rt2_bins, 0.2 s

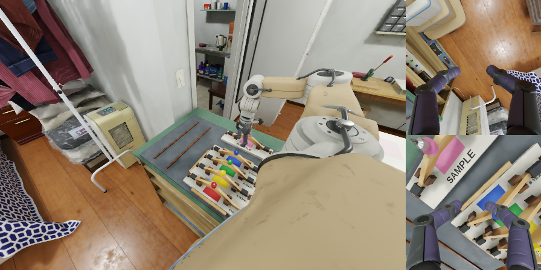R 257 -579 133, 2 -9 -100, -73 68 -8, 36, tips 0 -26 146, 0 26 146. L 374 248 228, 0 0 -100, 39 92 0, 41, tips 0 29 146, 0 -29 146. Base. Head -48 43. Camera 70 -64 650, 49 -55 -68, -75 -67 0

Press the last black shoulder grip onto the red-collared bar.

0 120 115 111 124 129 146 183 128 128 128 128 128 128 128 128 128 128 128 128 172 128 128 128 128 128 128 128 128 128 128 128
